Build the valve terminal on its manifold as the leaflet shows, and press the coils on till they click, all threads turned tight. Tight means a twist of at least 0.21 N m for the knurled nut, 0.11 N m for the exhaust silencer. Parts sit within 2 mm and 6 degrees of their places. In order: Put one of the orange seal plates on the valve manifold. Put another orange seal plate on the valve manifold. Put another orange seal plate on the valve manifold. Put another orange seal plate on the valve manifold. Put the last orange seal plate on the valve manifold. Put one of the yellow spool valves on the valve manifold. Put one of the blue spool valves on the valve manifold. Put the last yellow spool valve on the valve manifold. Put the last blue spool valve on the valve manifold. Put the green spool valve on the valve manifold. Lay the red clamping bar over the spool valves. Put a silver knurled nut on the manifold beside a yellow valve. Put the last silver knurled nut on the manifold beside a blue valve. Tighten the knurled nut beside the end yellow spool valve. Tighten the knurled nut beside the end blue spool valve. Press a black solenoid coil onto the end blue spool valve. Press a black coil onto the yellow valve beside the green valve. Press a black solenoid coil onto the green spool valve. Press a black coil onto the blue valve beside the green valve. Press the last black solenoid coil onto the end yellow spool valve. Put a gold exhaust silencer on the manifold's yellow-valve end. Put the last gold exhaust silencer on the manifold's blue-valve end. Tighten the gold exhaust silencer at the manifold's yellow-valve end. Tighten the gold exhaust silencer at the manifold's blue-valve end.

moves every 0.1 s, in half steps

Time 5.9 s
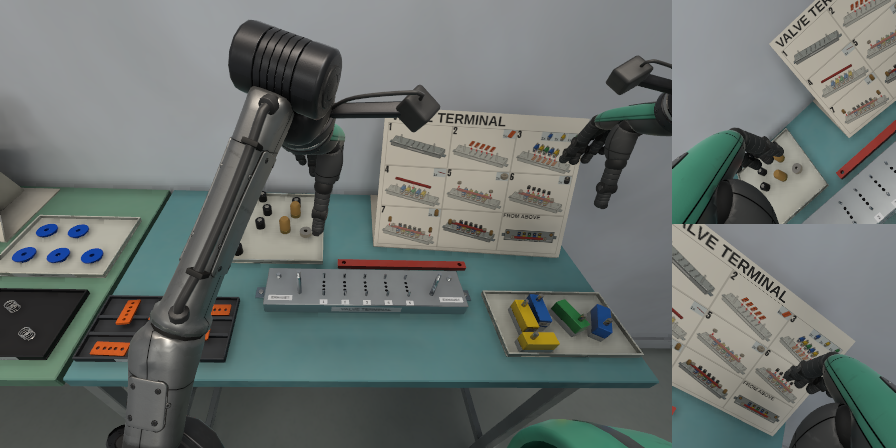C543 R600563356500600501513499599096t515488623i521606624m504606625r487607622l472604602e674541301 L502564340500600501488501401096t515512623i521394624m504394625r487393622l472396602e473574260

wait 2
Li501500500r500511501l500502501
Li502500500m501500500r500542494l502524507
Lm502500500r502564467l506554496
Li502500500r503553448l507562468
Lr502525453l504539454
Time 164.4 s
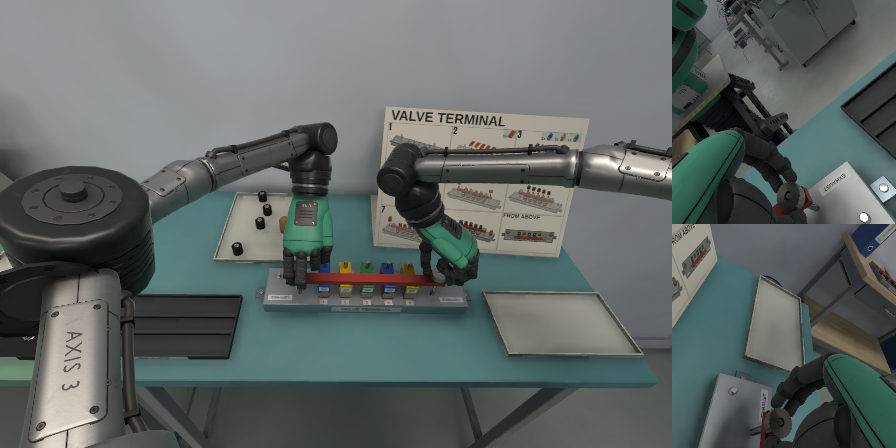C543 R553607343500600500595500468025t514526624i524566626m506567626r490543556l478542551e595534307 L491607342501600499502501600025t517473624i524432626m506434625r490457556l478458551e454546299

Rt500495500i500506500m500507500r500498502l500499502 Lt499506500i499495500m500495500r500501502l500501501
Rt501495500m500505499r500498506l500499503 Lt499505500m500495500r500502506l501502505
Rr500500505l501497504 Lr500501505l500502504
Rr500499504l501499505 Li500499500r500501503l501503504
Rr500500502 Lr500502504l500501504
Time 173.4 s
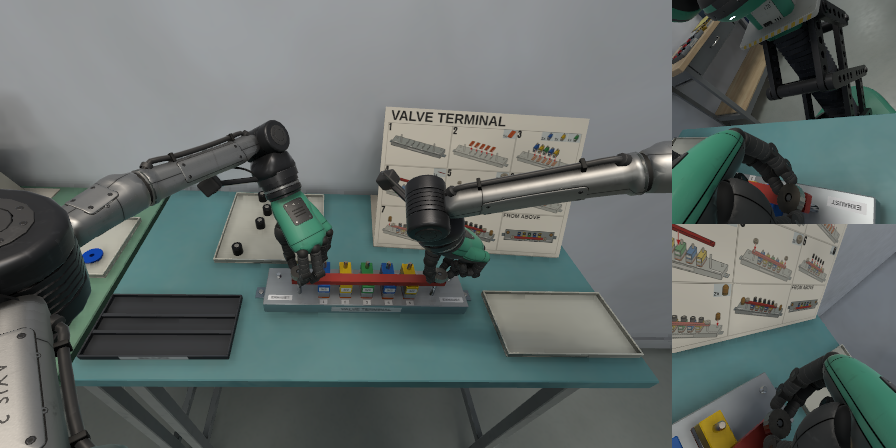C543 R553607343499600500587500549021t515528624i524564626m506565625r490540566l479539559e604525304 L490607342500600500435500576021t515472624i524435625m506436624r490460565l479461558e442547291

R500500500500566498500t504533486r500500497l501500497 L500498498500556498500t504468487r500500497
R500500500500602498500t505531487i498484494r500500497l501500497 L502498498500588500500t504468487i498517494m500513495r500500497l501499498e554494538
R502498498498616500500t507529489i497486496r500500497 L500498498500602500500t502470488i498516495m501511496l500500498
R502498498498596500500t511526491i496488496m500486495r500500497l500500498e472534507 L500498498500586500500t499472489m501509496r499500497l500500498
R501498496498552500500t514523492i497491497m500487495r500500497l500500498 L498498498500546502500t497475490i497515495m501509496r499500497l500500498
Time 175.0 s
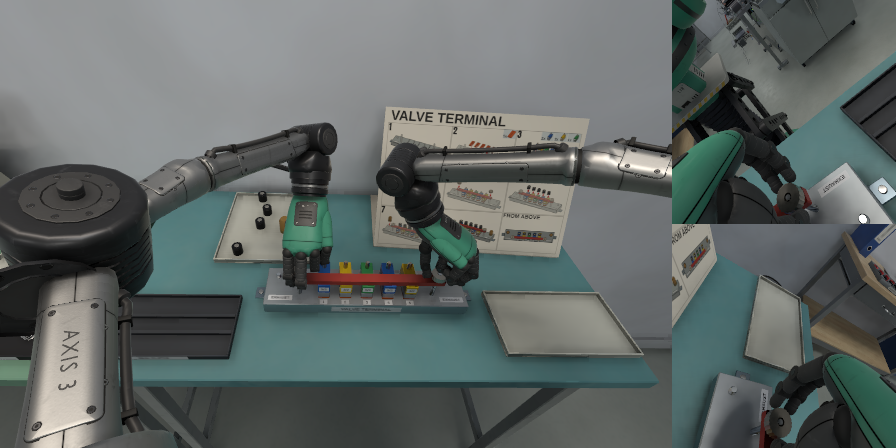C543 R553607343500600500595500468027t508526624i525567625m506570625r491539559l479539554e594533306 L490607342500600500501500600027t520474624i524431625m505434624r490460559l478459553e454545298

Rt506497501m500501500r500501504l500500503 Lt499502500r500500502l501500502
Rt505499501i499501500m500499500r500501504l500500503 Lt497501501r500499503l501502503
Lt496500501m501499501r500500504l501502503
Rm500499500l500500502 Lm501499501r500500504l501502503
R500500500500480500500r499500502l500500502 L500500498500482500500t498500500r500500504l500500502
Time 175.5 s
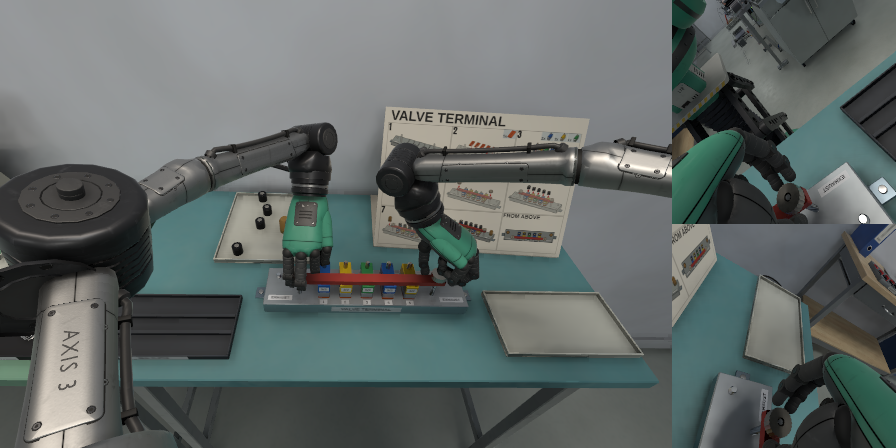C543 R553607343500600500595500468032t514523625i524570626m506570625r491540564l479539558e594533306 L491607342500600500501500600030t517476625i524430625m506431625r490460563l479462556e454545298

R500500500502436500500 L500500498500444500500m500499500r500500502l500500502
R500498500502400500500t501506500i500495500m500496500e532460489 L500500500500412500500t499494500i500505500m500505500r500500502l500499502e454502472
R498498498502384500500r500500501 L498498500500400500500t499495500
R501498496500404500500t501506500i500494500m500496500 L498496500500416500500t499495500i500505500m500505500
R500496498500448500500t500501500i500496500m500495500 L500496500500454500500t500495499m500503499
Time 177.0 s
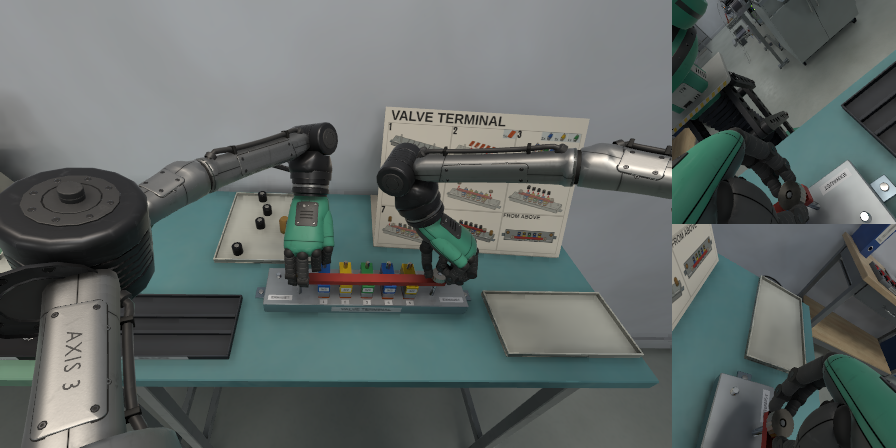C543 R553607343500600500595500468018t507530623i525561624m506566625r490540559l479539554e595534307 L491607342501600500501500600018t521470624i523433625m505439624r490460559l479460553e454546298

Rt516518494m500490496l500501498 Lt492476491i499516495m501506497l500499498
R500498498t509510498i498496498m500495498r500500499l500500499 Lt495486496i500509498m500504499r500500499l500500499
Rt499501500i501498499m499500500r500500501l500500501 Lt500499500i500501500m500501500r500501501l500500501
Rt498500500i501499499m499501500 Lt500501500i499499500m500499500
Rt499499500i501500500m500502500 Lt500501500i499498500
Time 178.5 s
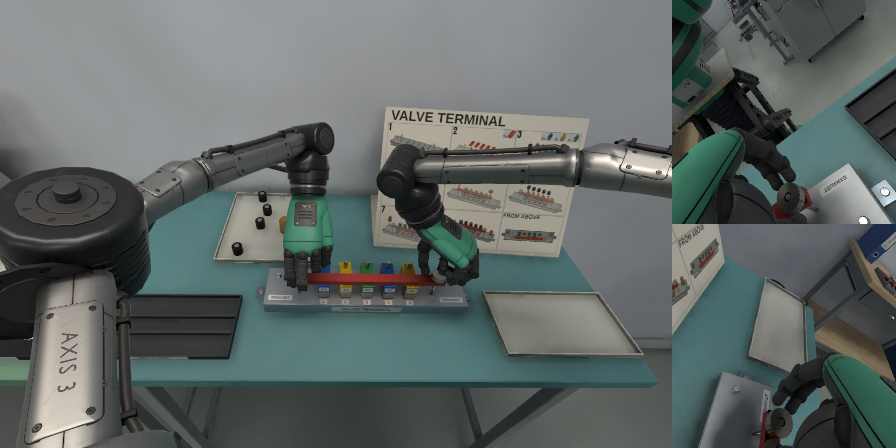C543 R553607343500600500597500477031t513524624i524570625m506570625r490541562l478540558e595533307 L491607342500600500492500600030t516476625i524430625m506431625r490460563l478460557e453546298

R500498498502412500500t502504500i500496500m500496500r500500505l501499503e526460488 L500498500500412502500t499495500i500505500m500504501l501501503
R498498498502400500500 L498498498500400500500i500505500r500500502e442504462
R498498498502416500500i500496500 L498498498500416500500t499495500i500505500m500505500
R500496498500456500500t500503500i500496500m500496500 L500496500500454498500t500495499i500502499
R500500498500488500500t500504499i499498499m500497499 Lt502482494i499509497m500508496r500500498l500500499
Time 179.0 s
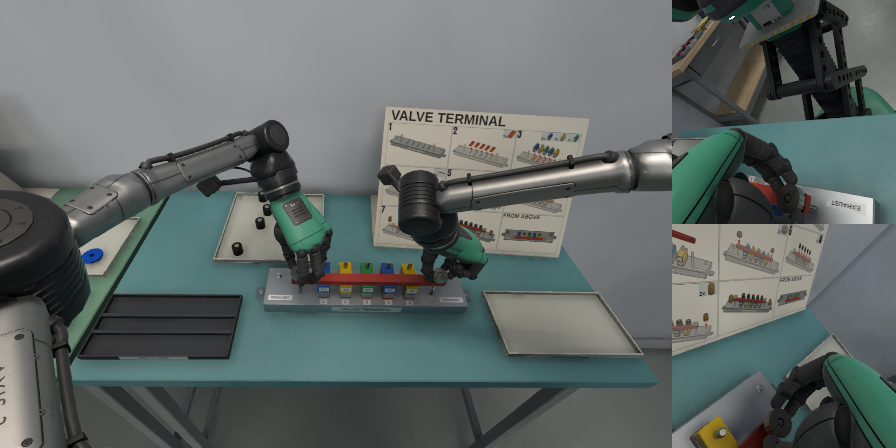C543 R553607343500600500592500539023t515527624i524565625m506566625r490541566l479539560e602525304 L490607342500600500434500575023t514473625i524435625m506435625r490460566l479461559e443547291

Rt502520494i498491497m500490496r500500497l500501498 L502500500t504470488i498514495m499513494r500500497l500500497
R500500500500518500500t504535485i497484494m499484492l501500497 L502500498500518500500t504470488l501500497
R502498500500556500500t505538482i498482493m499482491 L502498498500556500500i497515496m499513495r500500497
R502498500500588500500t505538482i498481493m499480491r500500497l501500497 L502498498500588500500i497515495m500512495r500500497l501499498e554494538
R502498498498602500500t507536483 L503498496500602500500t502473490m501511496l500500498
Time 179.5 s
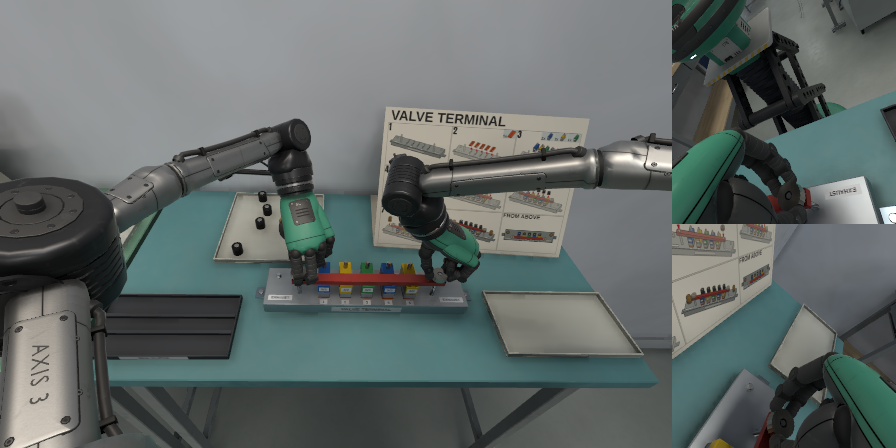C543 R553607344499600501600501506018t510530623i524561624m505566625r491540563l479539557e598529305 L491607343501600500463500593019t519470624i523434625m505438624r490460562l479461556e449547295

R503498496498586500500t510534486i497487496m500481492r500500497l500500497e472528507 L501498496500586500500t498475491i498515495m501508497r500500497l500500498
R501498494498546498500t514530488i497491497m501484493r499500497l500500498 L498498498500548500500t493477492i499515495m501506498r500500497l500500498
Rt518525491i497495498m501486494l500500498 Lt489480493i499514496m501504498l500499498
R499498494500502500500t519521494i498497499m500489496r500501497l500501498 L494498497t487482493i500514496m501503498r500499497l500499498
Rt519517495i498497499m500490496l500501498 Lt486483494i499514496
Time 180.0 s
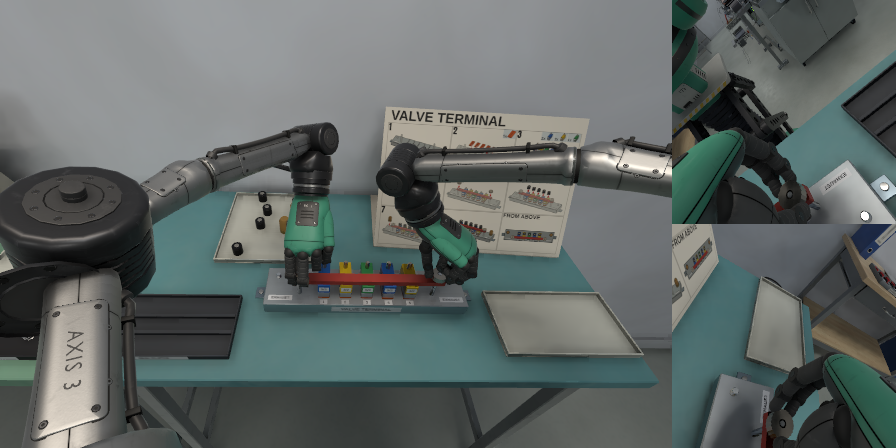C543 R553607343500600500595500469018t507530623i525562625m506565625r490541558l479540553e594533306 L491607342500600500502500600018t523469624i524434626m505438624r490460558l479460552e454546299

Rt510510498i499497499m500495498r500500499l500500499 Lt494490497i499508498m500502499r500500499
Rt498501499i500497499m501500500r500499501l500499501 Lt501498500i499500500m500501500r500501501l500500501
Rt496500499i500498499m500501500 Lt503500500i499498500m500501500
Rt497499499i500499499m500502500 Lt502500500i500497500m500499500
Rt499499500i500501500m500503500 Lt501501499i500497500m500498500
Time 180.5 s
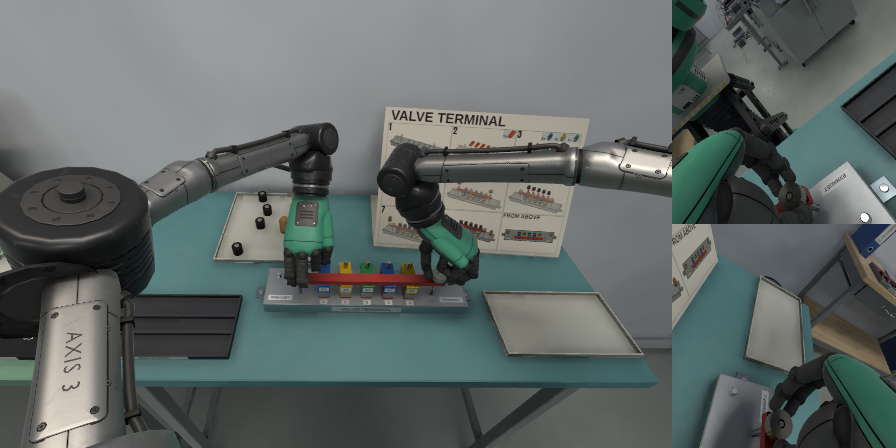C543 R553607343500600500595500468022t505528622i525563624m507567625r490540559l478539553e594533306 L491607342500600500502500600022t524472624i523432626m505437625r490461558l478460553e454546298

Rt500498500i500502500m500503500 Lt500501499i500497500m500497500
Rt504495501i499505500m500504500r500500502l501500502 Lt500503499i500497500m500496500
Rt507496501i499507500m500502500l501500503 Li500499500
Rt508497501i498506501r500501504
Rt506500501i499503501m500499500r500500504 Lt496501501i500501500m501498500r500500503l500500502
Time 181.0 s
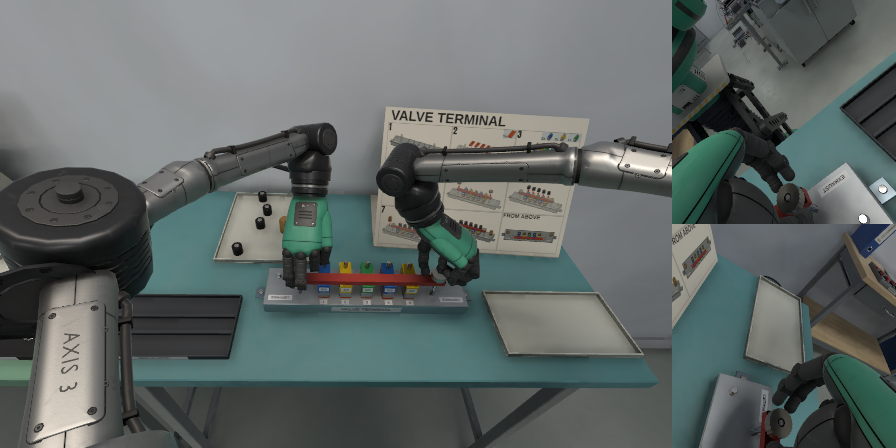C543 R553607343500600500595500468032t512523624i524570625m507571625r491540562l479539556e594533306 L491607342500600500502500600029t524475623i523429626m505433625r490461558l478460553e454546298

Rt504500501r500500504l500500502 Lt494501501m501498500l500500503
Ri500499500 Lt493501501i501501500r500500503l500501503
R500500500500482500500l500500502 L500500498500482500500m500498501r500499504l500500502
R500500500500444500500r500500501 L500500500500444500500t497500500r500499504l500500502e476500486
R498498500502414500500t501505500i500496500m500496500l500500502 L500500500500412500500t498495500i500505500m500504501r500499504l501501504
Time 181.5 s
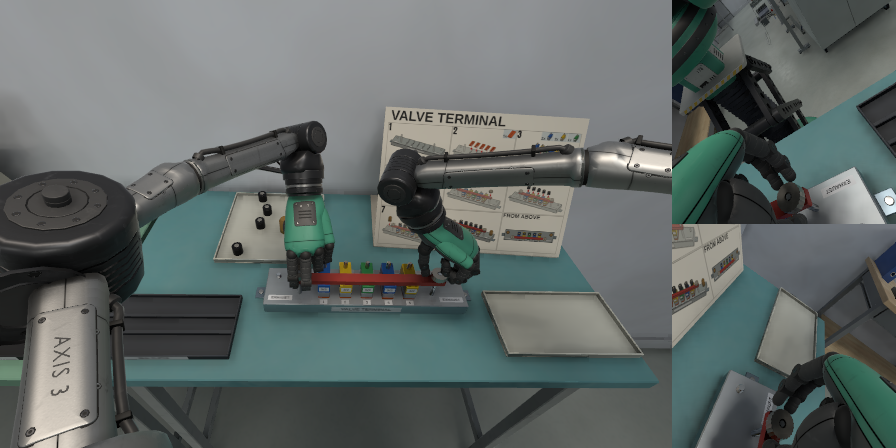C543 R553607343500600500599500485031t514523624i524570625m507570625r491540565l479539558e595531306 L491607342500600500485500599031t517476624i524430626m506430625r490460564l478460556e452546297

R498496498502400500500 L500498500500398500500i500506500l501501503e444500462
R498498498500416500500t500505500i500496500m500495500 L500498498500416500500t499495500i500506500m500506500
R500498498500454500500t500500499i500496500m500498500 L500496500500454500500t500496499i500503499m500503499
Rt501513497i499495499m499494498l500500499 Lt502481494i499508497m499511495r500500498l500500498
Rt502528490i498488496m499487494r500500497l501500497 Lt505469488i498513495m499518492r500500497
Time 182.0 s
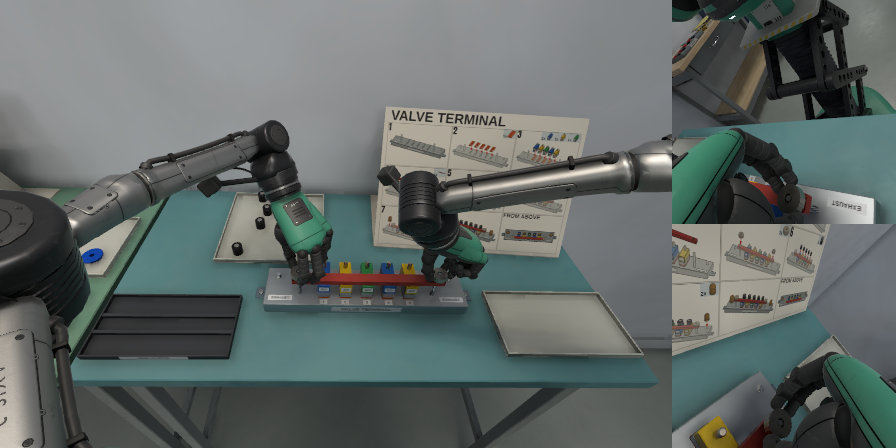C543 R553607343500600500592500540022t515528624i523564625m506565625r491540566l479539559e602526304 L491607342500600500435500576021t514472624i524436625m506437625r490460565l479461558e443547291

R500500502500520500500t503534486i498485494m499484493 L500500500500518498500t505469488i498514495l501500497
R502498500500558500500t503527490i499489496m500488495e468516507 L500498498500556498500t504471489i497516495r500500497l501499497
R502498500500590500500t504528489i499489496m500487494r500500497l501500497 L502498498500588500500t503478493i497513496m500509497r500500497
R502498500500602500500t506523492i498492498m500489496 L500498498500602500500t500478493m500507498l500500498e557490536
R502498498498584500500t510524491i498493498m499487495r499500497 L498498498500584500500t496478493r500500497l500500498
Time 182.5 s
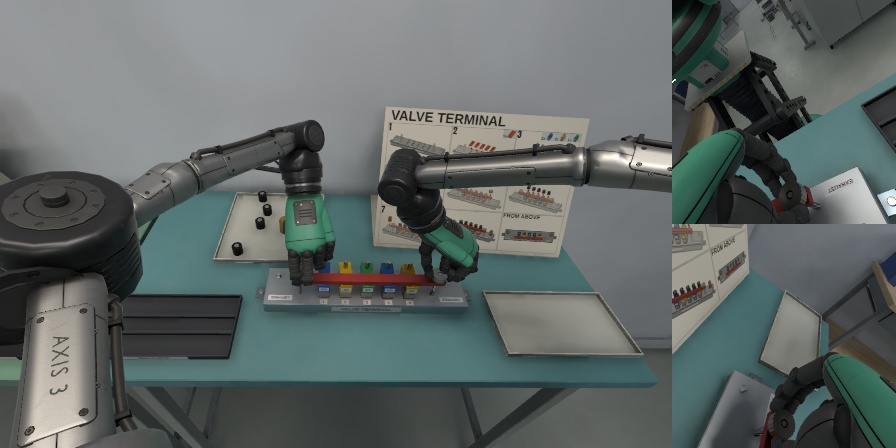C543 R553607344499600501598501480018t507530623i524561624m508567625r491540561l480539555e596531306 L491607343501600500490500599018t522470624i523433626m505440624r491460561l479460555e451547297

R503498494498546500500t513524491m498485494r499500497l500500498 L496498497500546502500t492478492l500500498
R501498494t515523492i498495498m498486494l500500498 Lt491481493i500513496m501503498r500500497l500499498
R499498494500504498500t516522493i498497499m498487495r500501497 Lt489483494i500512497m501501499r499499497l500499498
Rt514521493m499488495l500501498 Lt489484494i500513496
Rt512520493 Lt489485495i499514496l500499499
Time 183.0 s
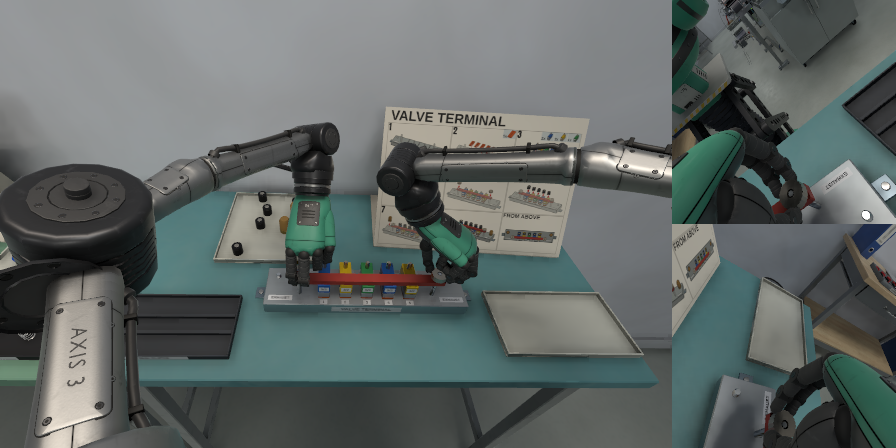C543 R553607344500600501595500469017t519531623i523560624m506566625r490540557l479539552e594533307 L492607342500600499502501600017t512468623i524433626m506440624r490459557l479459552e454546299

Rt501510497i500498499m500493497l500501500 Lt499492498i499508498m500501500
Rt492498500i501500500m500499500r500499501l500499501 L492498497502500500500t509502501i499500500m499500500r501500501l500500501
Rt491496500i501502500m500502500l500499501 Lt510504501i499498500m500499500
R497498493t492496500i500503500m500502500 Lt509504501i500498500m500498500
Rt494497500i500503500m500503500 Lt506502500i500498500m500497500
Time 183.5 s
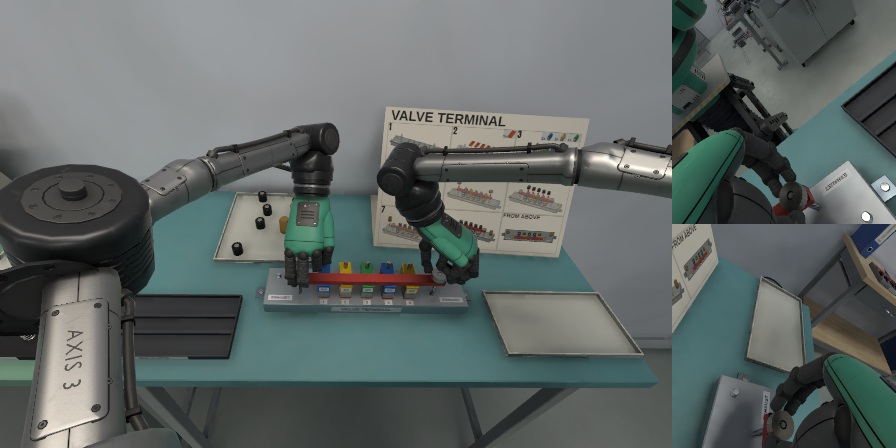C543 R553607344500600501595500468023t515527624i524562624m506568625r490539558l478539553e594533307 L491607342500600500502500600022t516473624i523432626m505439624r491459558l478459552e454546298

Rt497498500i500503500m500503500 Lt503502500i500497500m500497500
Rt498497500i500503500m500503500 Lt502503500m500496500
Rt499498500m500501500 Lt502502500m500496500
Rm500499500 Lt501501500m500498500
Rt500499500m500499500r500500501l501500501 Lt498500500m500497500r499501502l501501502
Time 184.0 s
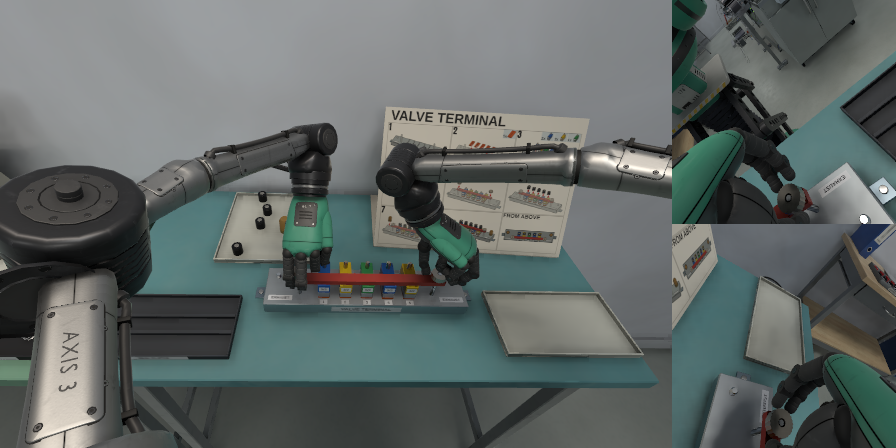C543 R553607343500600500595500468029t512524624i524566624m506570625r490539558l478539553e594534307 L491607342500600500502500600030t520476624i524429626m505433624r491459558l478459553e454546298

Rt502499500i500502501r500500502l501500503 Lt497500500i500501500m501498501r499500504l500501504
Rr500501505 Lt496500500m501498501r499501503
R500500500500482502500t502500501i500503501r500500504l500501504 L500500500500480500500m501499501r500500502l500500503
R500500500500442502500 L500500500500440500500m500499500r500500502
R498498498502408500500t501504500i500496500m500496500r500500504l500500504e526462488 L498500500500408500500t499496500i500506500m500505500r500500504l501501503e454504472
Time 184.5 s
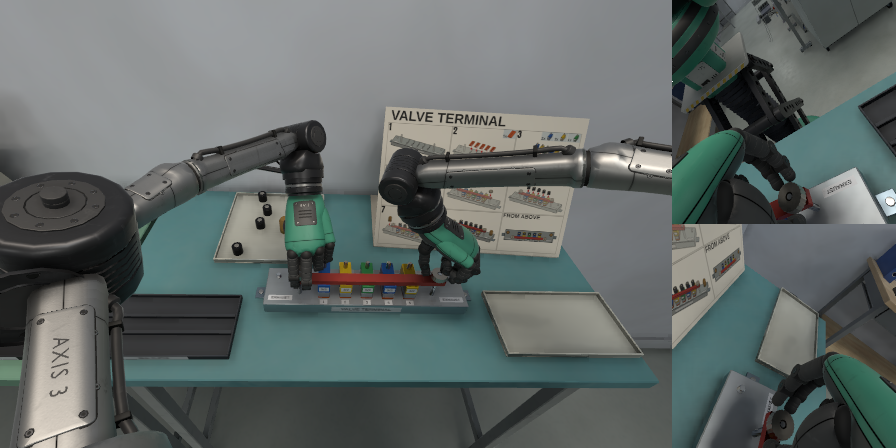C543 R553607343499600500599501485031t514524624i524569625m506570625r491539563l479539557e596532306 L491607342500600500484500599030t515476624i523430626m506431625r490460562l478460557e452547297

R496498497502394500500t501505500i500496500 L498498500500396502500r500500504
R499498496502412500500t501505500i500496500m500495500 L498496500500412500500t500496500i500506500m500505500
R500498498500454500500t500504500i500496500m500500501 L500498498500450500500t500501500i500502499m500501500
Rt501512497i499494499m500494498r500501499l500500499 Lt502487497i499507498m500506498r500500499l500500499
R500500502500500500500t502527490i498487496m499487494r500500497l500500497 Lt504472490i498513495m499512494r500500497l500500498
